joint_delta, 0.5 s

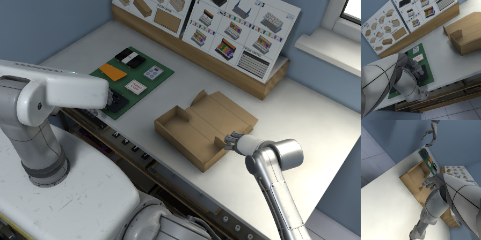R joints 21 49 -29 125 62 -64 -37, 557 -193 896, 34 1 -94, 11 99 5, 104, tips 7 -22 127, 25 123 129, 7 125 128, -12 123 125. L joints 20 85 -61 135 11 -52 90, 477 350 878, 3 -7 -100, -100 -5 -2, 49, tips 13 -18 134, 25 -83 136, 6 -83 136, -11 -84 131. Torso joints 756. Base. Camera -95 -352 1854, 54 34 -77, 55 -84 1

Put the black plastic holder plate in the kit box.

R499498498496497501498500t500495498i500506495m500504496r500506496 L408594534460437612593525t497514500i500487500m500486500r500486500 T503
